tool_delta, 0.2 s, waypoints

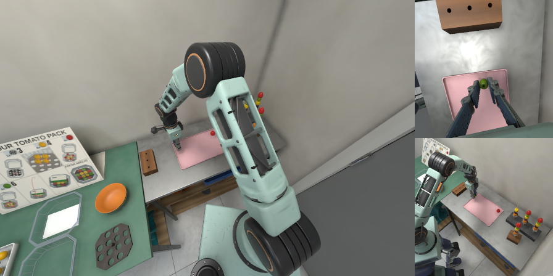R -171 656 445, 0 100 1, -53 -1 85, 23. Camera 716, 0 79 61, 100 0 0

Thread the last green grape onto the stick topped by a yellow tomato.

R460499433500500500496
